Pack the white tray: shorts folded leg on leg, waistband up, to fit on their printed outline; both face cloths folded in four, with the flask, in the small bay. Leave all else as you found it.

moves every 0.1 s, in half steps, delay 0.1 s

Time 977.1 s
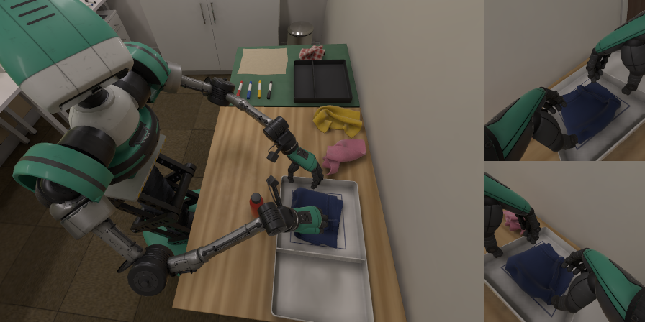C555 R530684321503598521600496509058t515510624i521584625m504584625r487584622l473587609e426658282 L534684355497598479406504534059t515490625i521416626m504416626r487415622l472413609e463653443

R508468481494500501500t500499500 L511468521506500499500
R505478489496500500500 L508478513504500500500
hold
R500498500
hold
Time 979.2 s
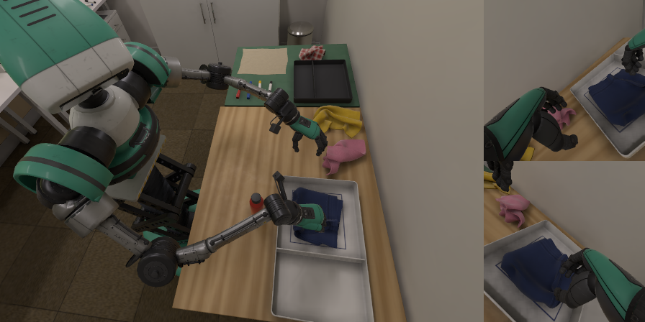C555 R533694325500599513600499506027t515525624i521567625m504567625r488567622l472569609e430659287 L541676382508599489405511531059t515490625i521416626m504416626r487415622l472413609e460648460

R500516504498500500500t500504500i500496500m500495500r500495500l500495500 L503502540503498496500
R500516502t500504500i500496500m500496500l500496500 L505500540
R500516502t500504500i500496500 L505502540502500496500
R498518500t500504500 L503502542502500496500
R496516500i500499500m500499500 L501504542502498496500
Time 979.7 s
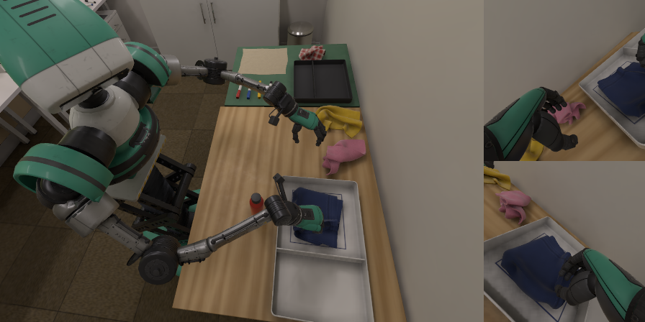C555 R533699326500599512600500506014t515531624i521561625m504561625r488561622l472563609e429660288 L542677394512599491406515530059t515490625i521416626m504416626r487415622l472413609e455647468

R494516501t500508498i500496499m500497499 L503502544502498496500
R492516501t500501500i500499500m500499500 L503504544503498496500
R490516499i500501500m500501500 L505504544
R490514499i500502501 L505506544502500496500
R488514499e491502491 L503506546502500496500
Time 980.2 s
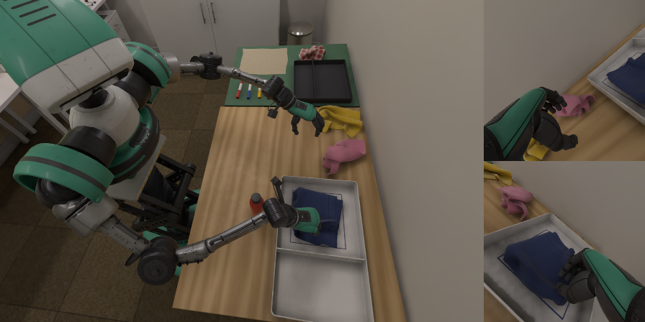C555 R531703325500599512600500506011t515534624i521560625m504560625r488561622l472563609e427662288 L544678406516598493406518529059t515490625i521416626m504416626r487415622l472413609e450645475

R486516502 L503506546502498496500
R486514500 L503508546502498496500
R486514500 L503508544
R492508499 L501506528502500498500
hold
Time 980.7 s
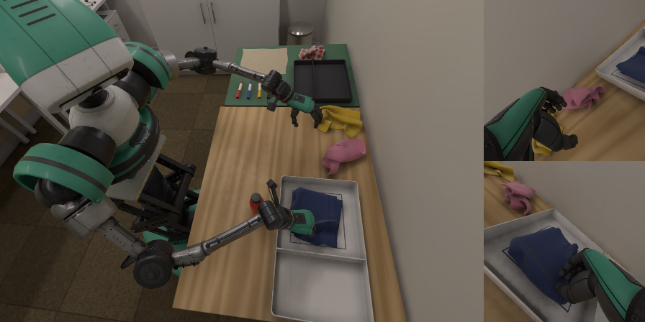C555 R528706326500599512600500506012t515533624i521560626m504560625r488561622l472563609e425663286 L545680417519598494406520528059t515490625i521416626m504416626r487415622l472413609e446643480

hold
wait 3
R498502502
R498504502
R500506502
R500504500
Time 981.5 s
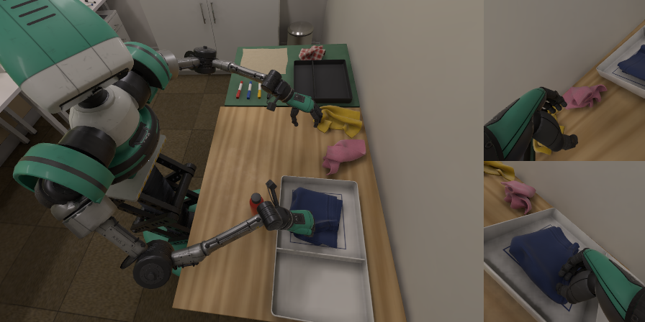C555 R527707326500599512600500506012t515533624i521560626m504560625r488561622l472563609e424663286 L545680417520598494406521528059t515490625i521416626m504416626r487415622l472413609e446643481

R500504500
R500506500
R500506500
R498506500
R498504500
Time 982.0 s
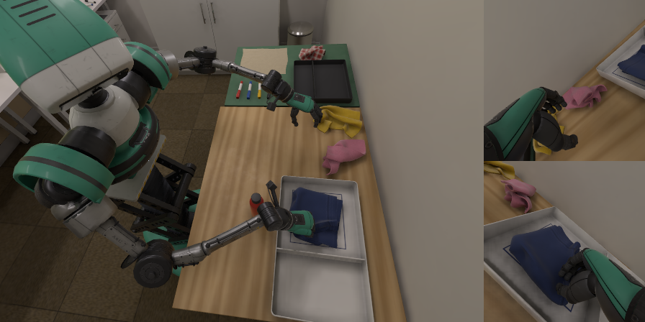C555 R528709326500599512600500506012t515533624i521560626m504560625r488561622l472563609e424664287 L545680417520598494406521528059t515490625i521416626m504416626r487415622l472413609e446643481

R500504500
hold
hold
R500500500
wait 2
R500502500
R500504500
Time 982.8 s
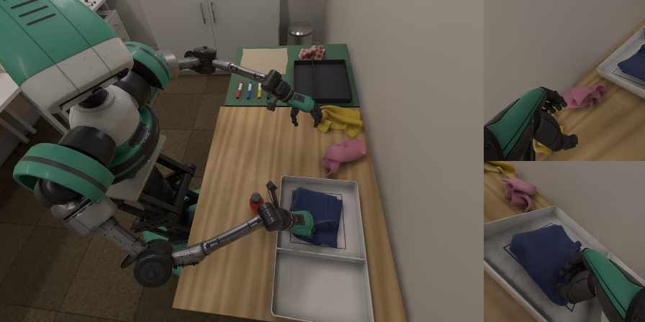C555 R528710326500599512600500506012t515533624i521560626m504560625r488561622l472563609e424664287 L545680417520598494406521528059t515490625i521416626m504416626r487415622l472413609e446643481

R498506500t499500500
R498506502
R500506502
R500506500
hold
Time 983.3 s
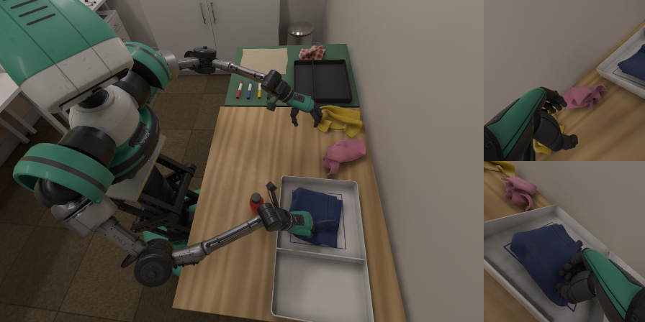C555 R528711326500599512600499506012t515533624i521560626m504560625r488561622l472563609e424664288 L545680417520598494406521528059t515490625i521416626m504416626r487415622l472413609e446643481

hold
R500504500
Rm500501501
Rt501500500
R498504500i500500499
hold
Rt500500501
R500498500m499501501
R500484500i500500501
R502472500m499502501
R504464500502500500500m500501501
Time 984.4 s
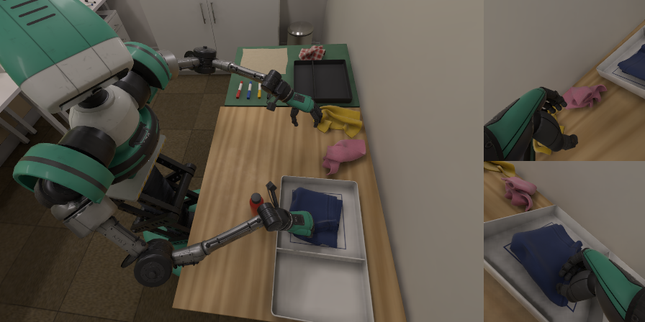C555 R528709326500599512600500506012t515534625i521560625m503560626r488561622l472563609e424664287 L545680417520598494406521528059t515490625i521416626m504416626r487415622l472413609e446643481

R506462501m501500500
R508464503502500498500t500500499m501499499
R509470505
R510478503500500496500
R512486503500502496500
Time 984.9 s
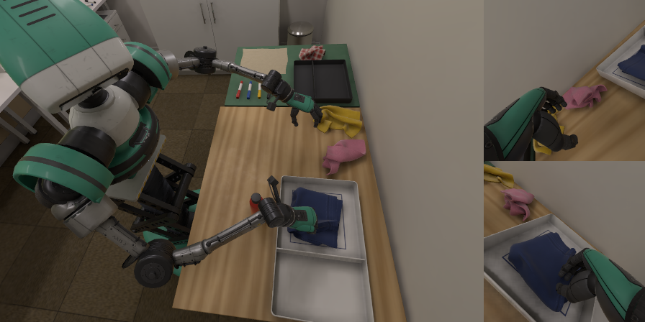C555 R529701327501599513600498506011t515534624i521560626m504560625r488561622l472563609e426662287 L545680417520598494406521528059t515490625i521416626m504416626r487415622l472413609e446643481

R517494506500502496500
R523498507501502494500
R533500510501504492500
R542500511501508490500
R548498514501508488500
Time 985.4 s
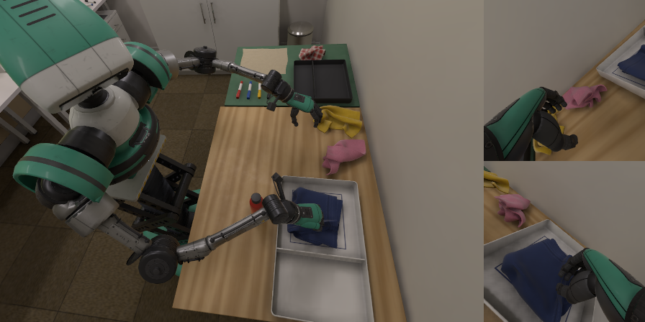C555 R535699328506599513600494504012t515533624i521560626m504560625r488561622l472563609e429661290 L545680417520598494406521528059t515490625i521416626m504416626r487415622l472413609e446643481

R552500514499508488500
R552498512499508488500
R550500510501508488500
R543500507501506488500
R537500504499504490500
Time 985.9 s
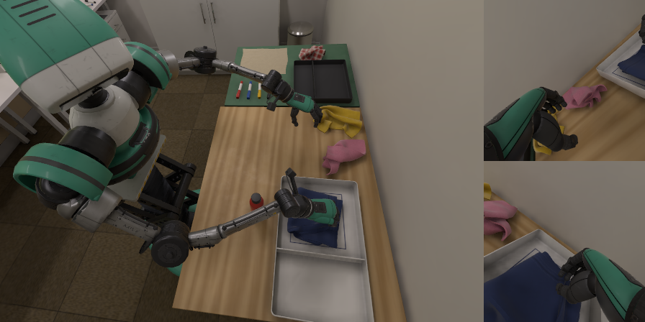C555 R550700332517598512598483496012t515533624i521560626m504560625r488561622l472563609e437657300 L545680417520598494406521528059t515490625i521416626m504416626r487415622l472413609e446643481

R530502500499504492500
R526510497
R521516493500500496500
R519520494499500494500
R513522492
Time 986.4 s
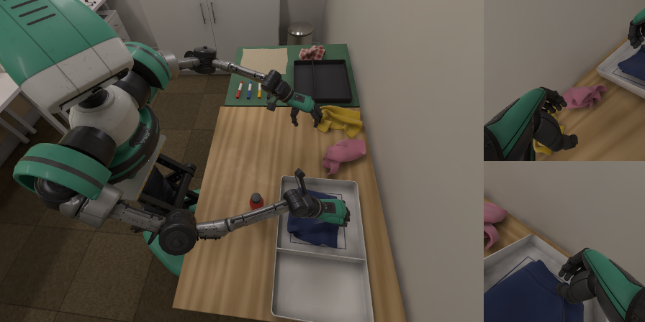C555 R558702331522597511597478495012t515533624i521560626m504560625r488561622l472563609e441654306 L545680417520598494406521528059t515490625i521416626m504416626r487415622l472413609e446643481

R509520493
R505518491
R503518490
R501516488
R501512488
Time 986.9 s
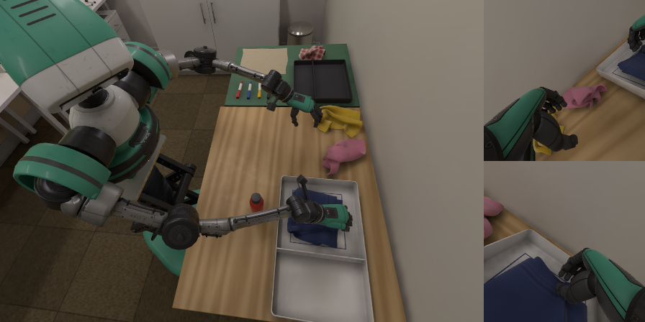C555 R560707329524597511597477494012t515533624i521560626m504560625r488561622l472563609e442653308 L545680417520598494406521528059t515490625i521416626m504416626r487415622l472413609e446643481

R498512484
R498512484
R499508488
hold
hold
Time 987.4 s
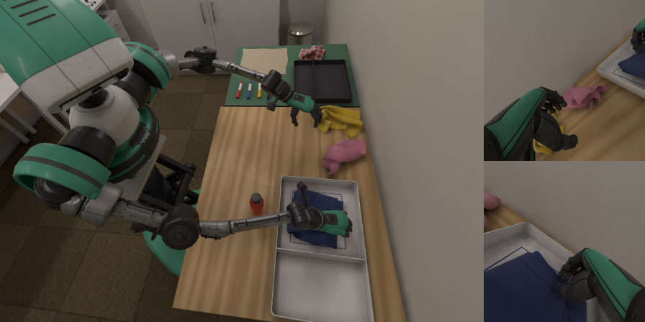C555 R559710326524596511597477494011t515534624i521560626m504560625r488561622l472563609e442653307 L545680417520598494406521528059t515490625i521416626m504416626r487415622l472413609e446643481

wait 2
R500502500
R500504500
R500504500t499499501
R502504500
R502504500
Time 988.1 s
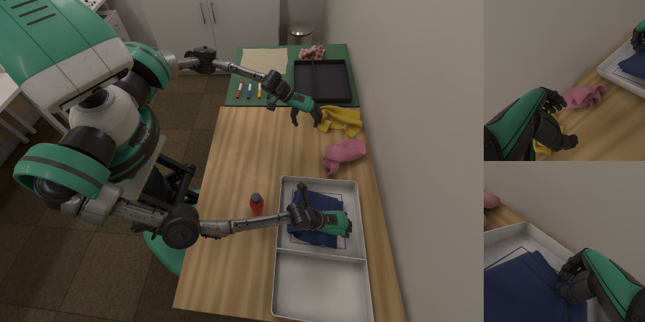C555 R560711326524596511597477494012t515533625i521560626m504560625r488561622l472563609e443652308 L545680417520598494406521528059t515490625i521416626m504416626r487415622l472413609e446643481

hold
L502500500
hold
Rt499499500
R500504500
hold
Rt499499499
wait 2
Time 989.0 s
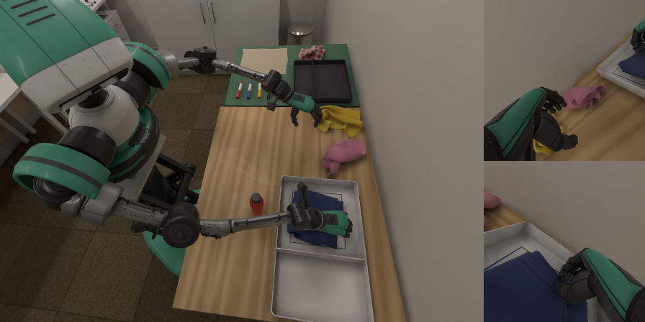C555 R560711326524596511597477494012t515533624i521560626m504560625r488561622l472563609e443652308 L545680417520598494406521528059t515490625i521416626m504416626r487415622l472413609e446643480

R500486500t499498500i500502500m500502500r500501500l500502500
R498470500t499496500i500503499m500503500r500503500l500503500
R498462500500500498500t499495501i500503500m500503500l500503500
R496462500t500496501i500503500m500503500r500503500l500503500
R494464503
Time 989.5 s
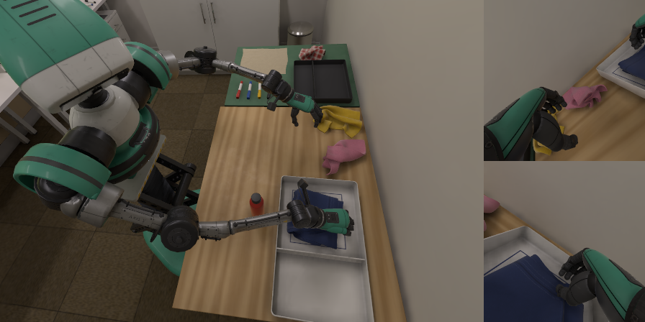C555 R560705326525596511597476494019t514529624i521563625m504563625r488564622l472566609e441654305 L545680417520598494406521528059t515490625i521416626m504416626r487415622l472413609e446643480

R497466504498500500500t501499500i500503500m500503500r500503500l500503500
R497468504t501499500
R495470507i500502500m500502500l500502500
R493476507498500500500t500497500i500503500m500503500r500502500l500503500
R493478511t500498500i500502500m500502500l500502500
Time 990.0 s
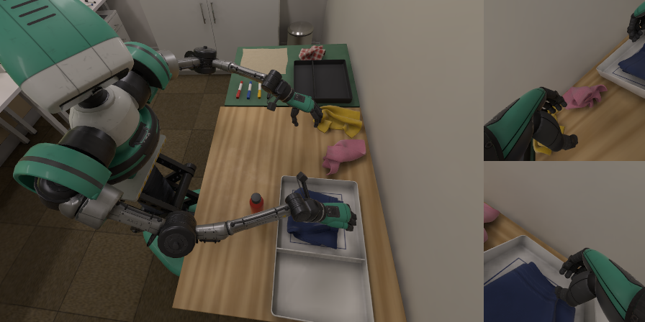C555 R558697327525596510597476495024t515527625i521566625m504567625r487567622l473569609e440654302 L545680417520598494406521528059t515490625i521416626m504416626r487415622l472413609e446643480

R492478519498500500500t500496500i500503500m500503500r500504500l500503500
R491478527498500500500t500498500r500502500
R488480534496498500500t500496500i500504500m500504500r500504500l500504500
R486482538496498500500t500498500i500502500m500502500r500502500l500502500
R485482546496498500500t500496500i500504500m500503500r500503500l500504500
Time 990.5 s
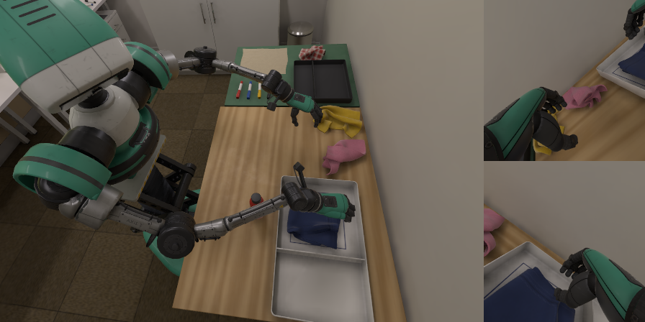C555 R556692332525597508597476495032t515523625i521570625m504570625r487571622l473573609e440655303 L545680417520598494406521528059t515490625i521416626m504416626r487415622l472413609e446643480

R484482552496498500500t500498500i500502500l500502500
R483484558496496498500t500496500i500504500m500504500r500504499l500504500
R483486560496496498500t500498500i500501500m500502500r500502499l500501500
R482488565496498500500t500496500i500503500m500504500r500504500l500504500
R480488569494498501500t500498500m500502500r500502500l500502500e507496525
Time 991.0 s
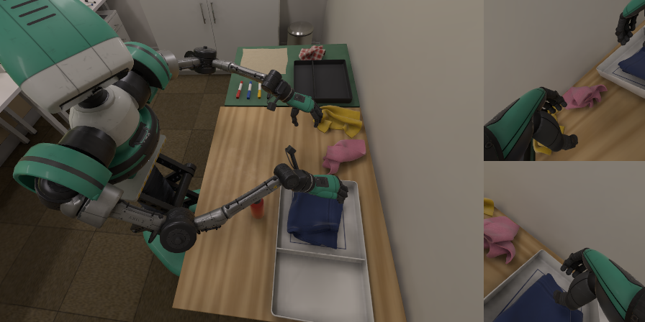C555 R552687348525597504597475499041t515519625i521575625m504575625r487576621l473578609e440656309 L545680417520598494406521528059t515490625i521416626m504416626r487415622l472413609e446643480

R478490571494496501500t500496500i500504500m500504500r500504500l500504500
R480492569494496501500
R487496546
hold
R498500500
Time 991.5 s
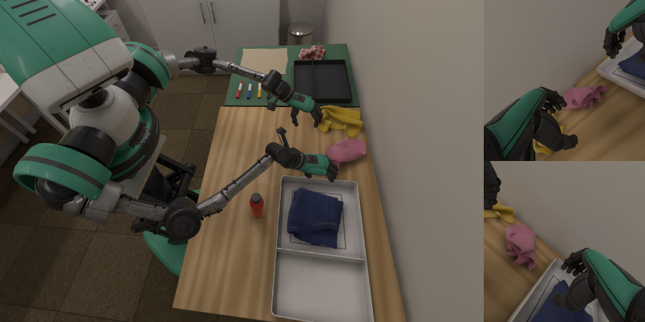C555 R548685363524597501597476502049t515515625i521579625m504579625r487580621l473582609e441656314 L545680417520598494406521528059t515490625i521416626m504416626r487415622l472413609e446643480

hold
hold
R500500498 L498498498
R499500494 L497498494 B500502500
R499500490 L499500490 B500504501
